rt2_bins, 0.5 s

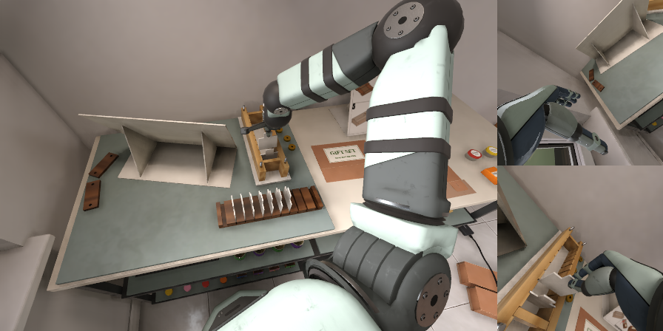R 522 -359 169, 2 -11 -99, 87 -48 7, 0, tips 13 33 105, 15 44 106, 6 38 52, -8 36 47. L 390 342 351, -1 0 -100, -97 25 1, 81, tips 13 10 103, 18 -89 104, 3 -89 105, -11 -90 102. Base. Head -31 53. Camera 117 -39 672, 51 -31 -80, -51 -86 0

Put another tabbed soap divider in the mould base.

0 128 129 123 128 128 128 255 128 128 128 128 128 128 128 128 128 128 128 128 128 128 128 128 128 128 0 128 128 128 128 128 128 128 128 128 128 128 128 128 128 128 128 128
